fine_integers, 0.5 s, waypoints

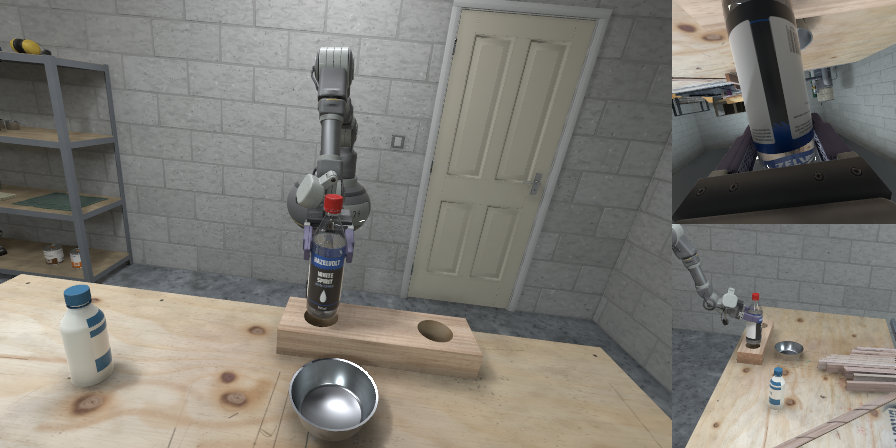R 549 -462 215, 76 -60 -26, 62 79 0, 70. Camera 986 -848 484, -70 63 -34, 64 76 9
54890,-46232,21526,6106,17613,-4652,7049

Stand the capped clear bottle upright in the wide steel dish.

63205,-51455,23017,6264,17562,-4740,6068
